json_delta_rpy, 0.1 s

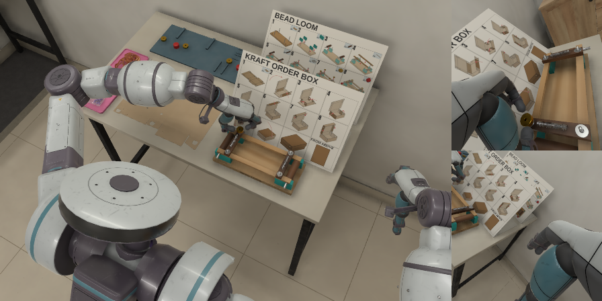R 556 -536 1042, -1 1 -100, 94 35 0, 119, tips 21 -14 152, 30 130 154, 6 130 155. L 680 -8 889, 1 0 -100, -58 82 -1, 18, tips 24 -32 133, 25 -85 135, 8 -55 92. Base. Camera -41 -398 2068, 45 28 -85, 47 -88 -5

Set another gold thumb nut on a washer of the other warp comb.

{"left": {"position": {"x": -1.9, "y": 10.3, "z": 10.4}, "rotation": {"roll": 0.0, "pitch": 0.0, "yaw": 0.5}}}
